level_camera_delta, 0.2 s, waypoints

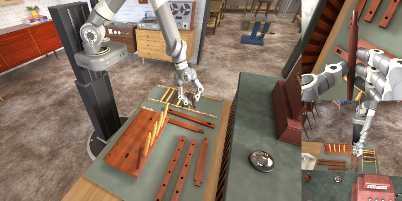R 195 528 635, 31 86 -40, -94 35 2, 9, tips 0 -16 175, 30 16 178, 0 16 178, -30 15 178. Base. Camera 1500, -3 64 77, 100 5 0

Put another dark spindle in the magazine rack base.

R479479474485491499491t500526487i500485494m500485494r500485494 B500500500
